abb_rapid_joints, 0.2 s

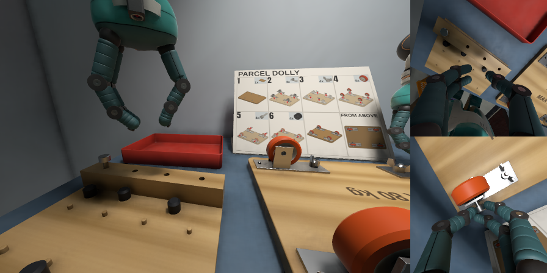R joints 96 75 -72 69 102 -102 -46, 523 -418 57, -29 2 -96, 44 89 -12, 3, tips 0 -12 145, 12 17 147, -12 -2 142. L joints 110 63 -62 128 -76 96 29, 371 115 138, 1 0 -100, 47 -88 0, 24, tips 0 21 146, 12 -20 146, -12 -20 146. Torso joints 402. Base. Camera 191 12 159, 96 12 -25, 13 -99 0
T_ROB_R: MoveAbsJ [96.4,75.5,-71.8,68.9,101.5,-102.0,-46.4], vmax, fine, tool0;
T_ROB_R: g_MoveTo 2.6;
T_ROB_R: Set_thumb [0.0,-12.4,145.3];
T_ROB_R: Set_index [11.5,17.0,146.6];
T_ROB_R: Set_middle [-11.5,-2.4,142.5];
T_ROB_L: MoveAbsJ [109.7,63.0,-61.6,128.3,-76.2,95.9,29.4], vmax, fine, tool0;
T_ROB_L: g_MoveTo 24.4;
T_ROB_L: Set_thumb [0.0,21.4,145.8];
T_ROB_L: Set_index [11.5,-20.1,146.5];
T_ROB_L: Set_middle [-11.5,-20.0,146.2];
Set_torso [402.1];
Set_base [0.0,0.0,0.0];

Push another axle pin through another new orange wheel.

T_ROB_R: MoveAbsJ [96.3,75.4,-71.8,69.0,101.5,-102.0,-46.3], vmax, fine, tool0;
T_ROB_R: g_MoveTo 8.8;
T_ROB_R: Set_thumb [0.0,-16.4,144.3];
T_ROB_R: Set_index [11.5,20.0,145.6];
T_ROB_R: Set_middle [-11.5,1.6,141.5];
T_ROB_L: Set_thumb [0.0,21.9,145.2];
T_ROB_L: Set_index [11.5,-20.7,146.6];
T_ROB_L: Set_middle [-11.5,-20.1,146.3];
